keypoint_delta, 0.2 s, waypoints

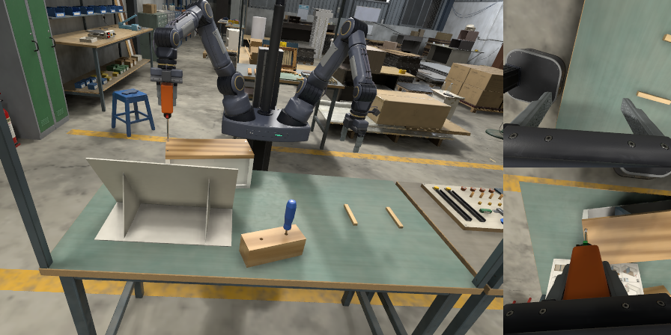R -281 358 1068, 3 98 -20, 98 1 20, 42. L 476 481 1135, 0 100 0, 22 0 -97, 104. Base. Camera 682, 5 49 87, 99 -11 0

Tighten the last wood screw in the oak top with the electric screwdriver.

R499513499511501505491500500 L500500499499499501499499501 B500500500
